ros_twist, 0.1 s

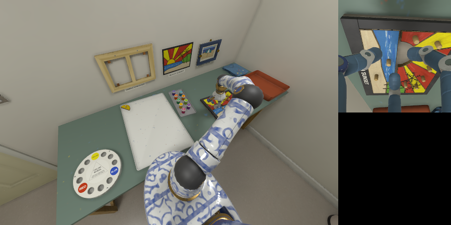R 385 -525 123, 3 -23 -97, 85 -51 15, 40, tips 0 -28 146, 24 14 147, -24 14 147. Base. Head -29 51. Camera 7 115 800, 55 -31 -78, -48 -87 0

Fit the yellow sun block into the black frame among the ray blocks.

twist: {linear: {x: 0.000, y: 0.000, z: 0.000}, angular: {x: 0.00, y: 0.00, z: 0.00}}
gripper: {position: 0.040}
thumb: {thumb_x: 0.000, thumb_y: 0.000, thumb_z: 0.000}
index: {index_x: 0.000, index_y: 0.000, index_z: 0.000}
middle: {middle_x: 0.000, middle_y: 0.000, middle_z: 0.000}
cmd_vel: {linear: {x: 0.003, y: 0.139}, angular: {z: 0.00}}
head: {pan: 0.00, tilt: 0.00}
